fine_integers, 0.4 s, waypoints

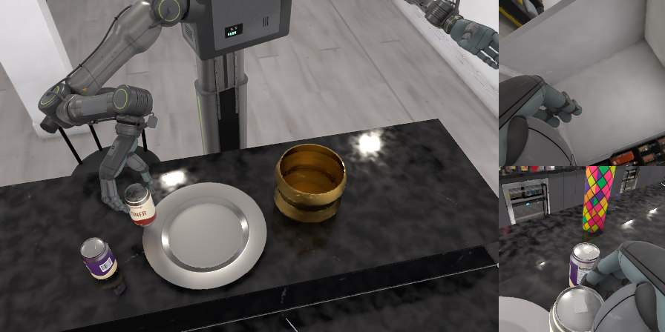R 583 -558 1241, 46 13 -88, 27 -96 0, 60, tips 18 15 148, 25 93 149, 5 92 149, -15 87 145, -33 89 130. L 669 516 1395, 72 -69 8, -69 -71 14, 114, tips 18 13 147, 25 -124 148, 5 -124 149, -15 -125 145, -33 -123 122. Camera 1262 -595 2085, -57 31 -76, 47 88 0
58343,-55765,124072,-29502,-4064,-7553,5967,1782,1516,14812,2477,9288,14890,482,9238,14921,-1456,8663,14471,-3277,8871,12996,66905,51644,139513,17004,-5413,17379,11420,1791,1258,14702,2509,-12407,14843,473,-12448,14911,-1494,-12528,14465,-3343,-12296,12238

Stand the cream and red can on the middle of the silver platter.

65344,-45529,123671,-26247,-11466,-6832,4467,1791,2545,14730,2480,8581,14819,499,8812,14856,-1461,8741,14472,-3272,8905,12996,66863,51636,139525,16995,-5419,17390,11420,1790,1258,14702,2510,-12407,14843,474,-12447,14911,-1495,-12528,14466,-3343,-12296,12239
